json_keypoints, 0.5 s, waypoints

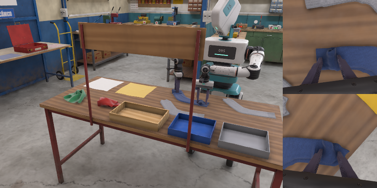R 283 -298 818, 1 0 -100, -83 -55 -1, 52. L 413 -45 819, 0 0 -100, 11 -99 0, 52. Base. Camera 1952 311 1523, -80 -46 -39, -50 87 0
{"right": {"points": [282.3, -297.7, 938.1, 312.8, -277.9, 818.3, 253.1, -317.3, 817.9]}, "left": {"points": [413.1, -45.2, 938.5, 417.4, -80.9, 818.6, 409.4, -9.9, 818.5]}, "base": [0.0, 0.0, 0.000]}

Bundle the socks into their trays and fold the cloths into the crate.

{"right": {"points": [278.7, -300.1, 937.5, 308.9, -280.4, 817.6, 249.2, -319.8, 817.5]}, "left": {"points": [413.1, -41.3, 938.7, 417.2, -76.7, 818.7, 409.1, -5.7, 818.7]}, "base": [-0.1, 0.0, 0.000]}
